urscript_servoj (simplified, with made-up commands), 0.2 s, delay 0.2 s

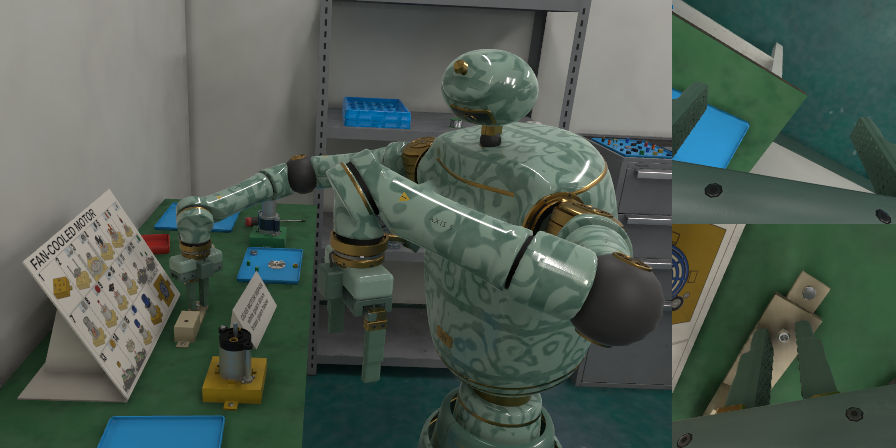R joints 85 48 -85 71 -127 94 61, 589 -368 23, -1 0 -100, -91 -42 1, 19. L joints 117 58 -86 108 148 -129 98, 480 287 269, 0 0 -100, 0 100 0, 110. Torso joints 233. Base. Camera 749 907 672, -34 -88 -33, -94 34 5
right: servoj([1.4820, 0.8313, -1.4796, 1.2350, -2.2186, 1.6479, 1.0564])
right: rq_move(211)
left: servoj([2.0359, 1.0046, -1.5015, 1.8817, 2.5883, -2.2441, 1.7108])
left: rq_move(0)
set_torso([0.233])
set_base([0.000, 0.000, 0.0000])

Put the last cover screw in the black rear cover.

right: servoj([1.4857, 0.8343, -1.4804, 1.2397, -2.2186, 1.6527, 1.0559])
right: rq_move(239)
set_base([0.000, 0.000, -0.0001])
